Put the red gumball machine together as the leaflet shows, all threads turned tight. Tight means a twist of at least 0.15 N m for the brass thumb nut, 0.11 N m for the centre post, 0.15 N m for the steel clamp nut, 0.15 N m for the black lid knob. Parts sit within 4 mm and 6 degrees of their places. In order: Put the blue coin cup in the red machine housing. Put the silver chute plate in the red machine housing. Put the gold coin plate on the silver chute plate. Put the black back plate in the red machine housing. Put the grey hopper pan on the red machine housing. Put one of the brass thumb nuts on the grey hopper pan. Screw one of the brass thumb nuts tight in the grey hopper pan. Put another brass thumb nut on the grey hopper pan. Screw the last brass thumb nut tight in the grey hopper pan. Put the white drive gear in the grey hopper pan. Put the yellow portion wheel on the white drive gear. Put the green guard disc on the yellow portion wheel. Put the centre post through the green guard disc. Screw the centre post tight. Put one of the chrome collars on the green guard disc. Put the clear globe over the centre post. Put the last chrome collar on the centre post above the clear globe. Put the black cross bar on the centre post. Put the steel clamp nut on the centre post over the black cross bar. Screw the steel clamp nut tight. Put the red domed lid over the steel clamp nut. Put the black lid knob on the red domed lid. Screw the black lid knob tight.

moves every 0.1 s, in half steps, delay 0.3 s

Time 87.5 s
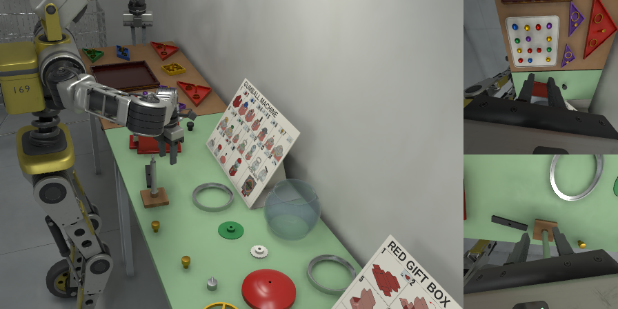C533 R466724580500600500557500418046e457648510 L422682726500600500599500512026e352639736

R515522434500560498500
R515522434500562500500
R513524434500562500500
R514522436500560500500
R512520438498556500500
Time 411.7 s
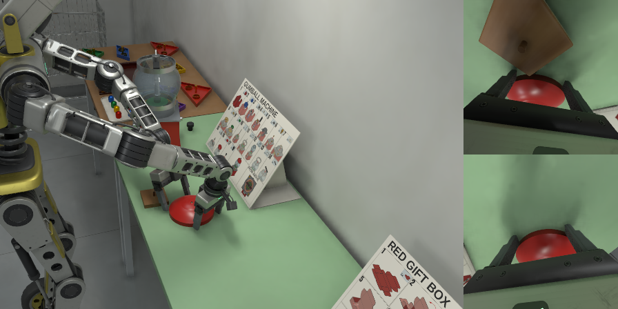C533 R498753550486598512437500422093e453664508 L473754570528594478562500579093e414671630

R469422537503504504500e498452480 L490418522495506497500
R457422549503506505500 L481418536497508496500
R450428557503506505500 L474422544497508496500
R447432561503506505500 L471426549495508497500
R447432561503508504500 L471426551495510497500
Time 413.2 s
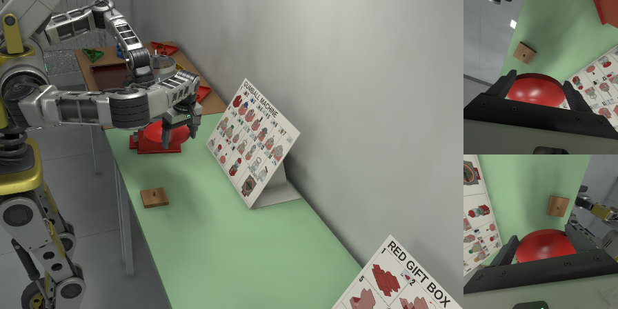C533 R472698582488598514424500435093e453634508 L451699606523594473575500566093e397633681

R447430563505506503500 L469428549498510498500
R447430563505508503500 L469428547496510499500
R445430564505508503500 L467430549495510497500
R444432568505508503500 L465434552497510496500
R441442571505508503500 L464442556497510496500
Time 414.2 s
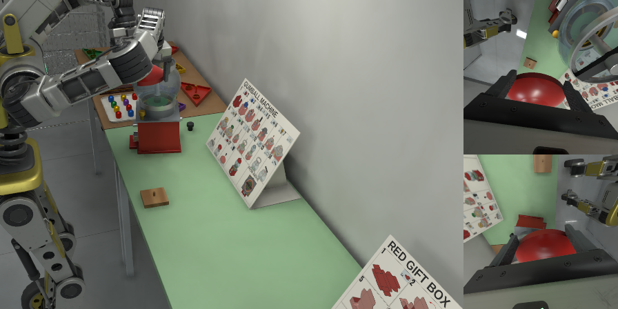C533 R446665612491598516413500451093e449614533 L430665639517593469586501550094e364628702

R445476570504508501500 L464478554496510499500
R449478563504508501500 L468480545496510499500
R456480554507506503500 L474484536498508498500
R464484546507504503500 L481486526498506498500
R472488536507502503500 L487490515498506498500
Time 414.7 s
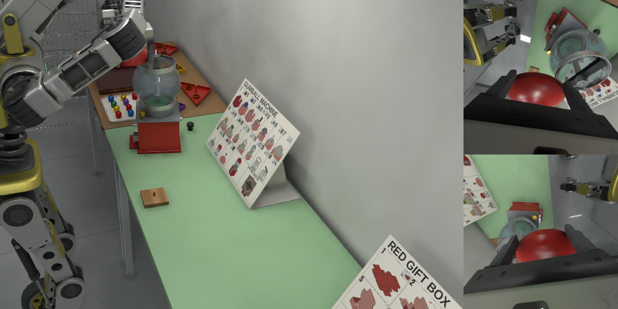C533 R432659629493598516409500459093e442608550 L419658658515593467591500542094e349633706

R479490529507502503500 L491494508
R486492521 L496496499
hold
hold
hold
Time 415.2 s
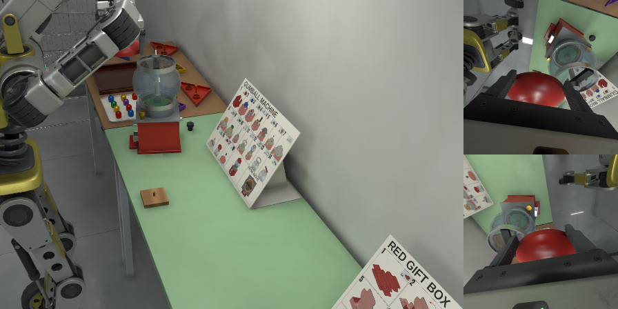C533 R425656637493598517407500463093e439606556 L414656666513593467593500538094e344634706

hold
R505498515 L515500493
R518500521 L528502498e518488497
R532502526 L542504504
R543502530 L553504508
R554504534 L564506512
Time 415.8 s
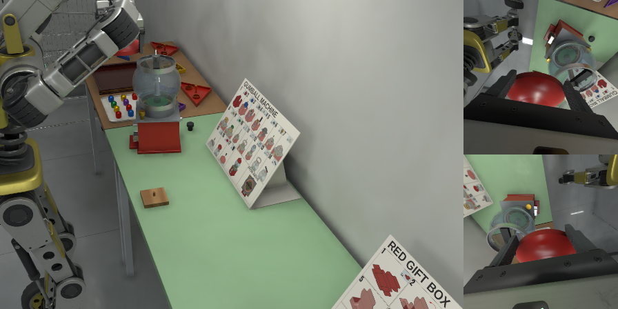C533 R427656638493598517407500463093e439607557 L415655667513593467593500538094e346633706

R560504537 L571506517
R563506539 L573506516
R560508537 L570508515
R549516533 L559516511
R536526528 L546526505
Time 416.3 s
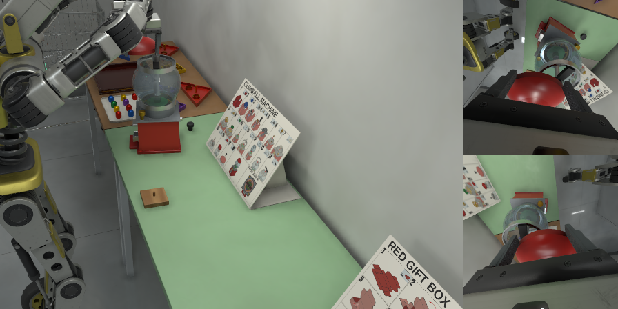C533 R442657644492598517407499463093e439613564 L430657673513593467593500538094e358631704

R518532519 L528532498
R503532514 L513532491
R496524511 L506526489
R494516511 L504518489
R494508509 L504510487
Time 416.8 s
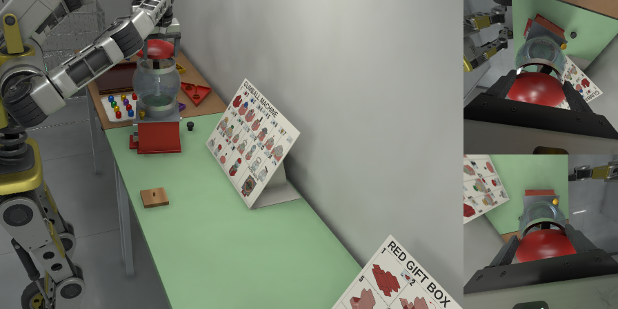C533 R453664648492598517407499463093e440620569 L442663678513593467593500538094e365633702

R492502510
hold
hold
R494502511 L504502489
R494504511 L504504489
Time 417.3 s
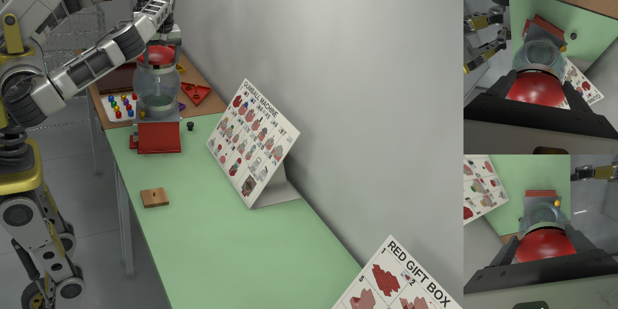C533 R453667648493598517407499463093e440621569 L442667678514593467593500538093e365635703

R492506510 L504506487
R492508510 L502508487
R492508510 L502508487
R494506509 L504506487
R494504511 L504504489
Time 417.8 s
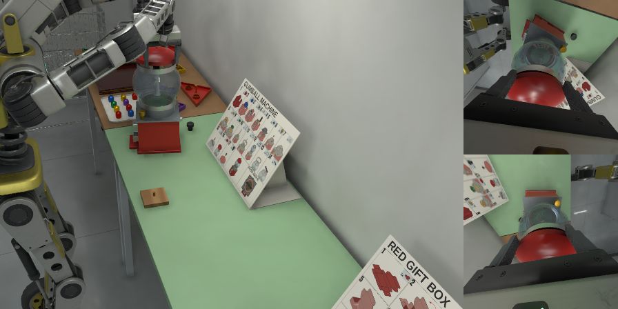C533 R453669648493598518407500463093e441621569 L442668678514593467593500538094e365635703

R494502511
hold
L504500489
hold
R494504511 L504504489e500492498
R494508511504500501500 L504510489e502498500
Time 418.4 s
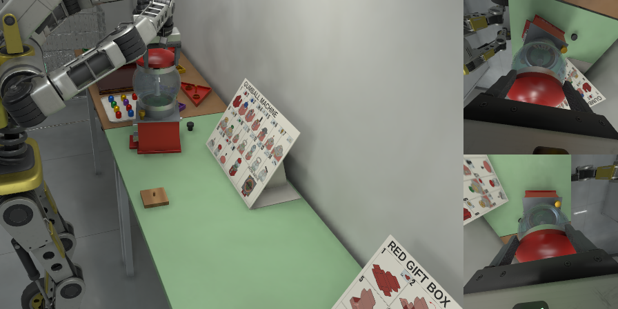C533 R453670648493598517407500463093e441621569 L441669678514593467593500538094e365636703

R494510511 L506510489e500502500
R494508511 L504508489e502506502
R496506511 L506508489e500502500
R496504511 L506506489e502502500
L506506489
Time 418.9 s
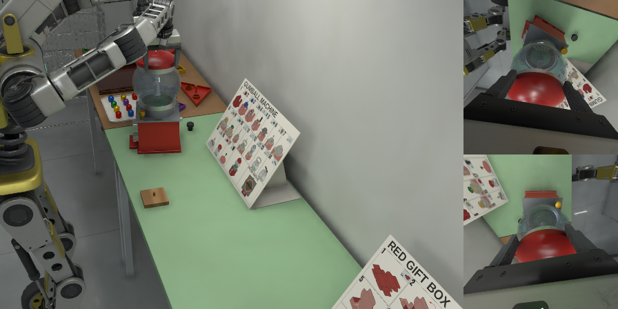C533 R453672648493598517407500463093e442622569 L441671678514593467593500538094e364636703

hold
hold
R497498505504500501508 L503506493498502500508
R500498498 L500504500
R507494486 L494498513
R508488480 L492488520
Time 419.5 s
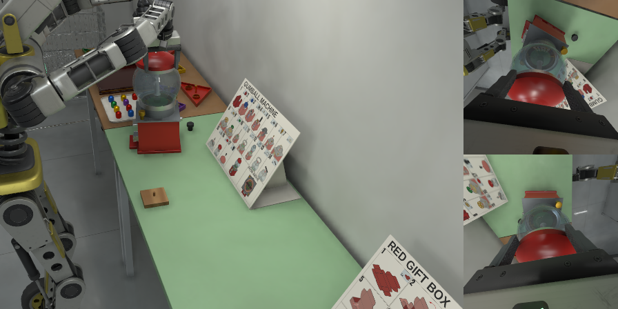C533 R453673649493598518407500463098e442623568 L441672678514593466593500537096e364636703

R506482480 L492482520
R508478480 L493478518
R505478485 L494476513
R504480491 L496478509
R503486495 L497488507500500500500
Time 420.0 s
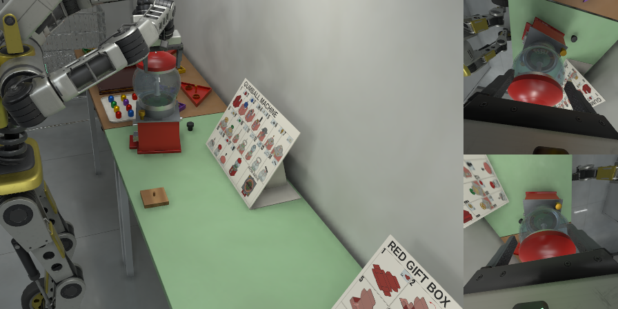C533 R455669645493598519407500463101e444620563 L440669681513593465593501537102e363635704

R502492498 L499494504
hold
hold
hold
R502484491 L497482507500496500460
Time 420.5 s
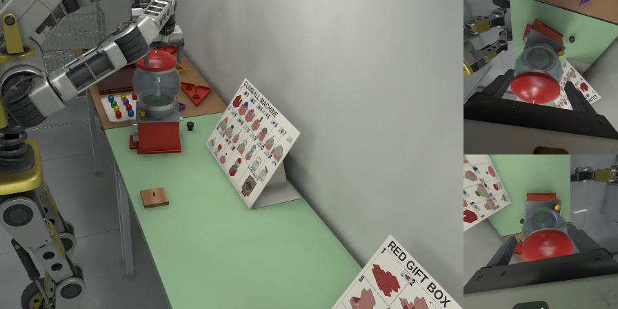C533 R455665643492598519407500463101e444619562 L439665683513593465593500537102e363634704

R506472476500496500500 L496468509501492504460
R506484450499482496500 L494472501502476510460
R505508424498470492500 L494484491503460518486
R504520407498464492500 L495492487506450521500
R503526400496460493500 L495494485508446521500
